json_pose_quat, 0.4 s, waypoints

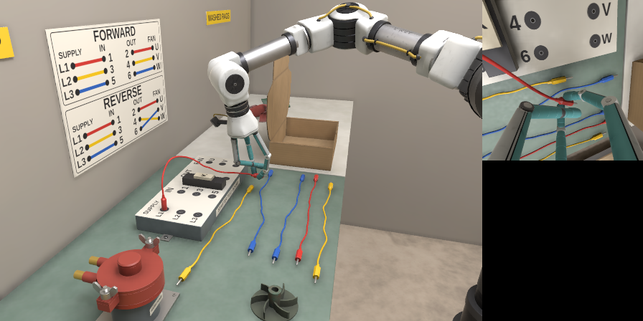R 551 -284 61, -17 -25 -95, -64 -70 30, 20, tips 0 28 181, 10 2 199, -11 3 199. Base. Camera 313 638 514, 27 -88 -40, -96 -29 0
{"arm": {"position": [0.551, -0.284, 0.061], "rotation": [0.149, 0.923, -0.354, -0.034], "gripper": 0.020, "thumb": [0.000, 0.028, 0.181], "index": [0.010, 0.002, 0.199], "middle": [-0.011, 0.003, 0.199]}, "base": [0.000, 0.000, 0.000]}

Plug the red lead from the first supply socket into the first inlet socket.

{"arm": {"position": [0.597, -0.250, 0.106], "rotation": [0.019, 0.854, -0.509, 0.104], "gripper": 0.005, "thumb": [0.000, 0.029, 0.180], "index": [-0.003, 0.000, 0.195], "middle": [0.002, 0.000, 0.195]}}
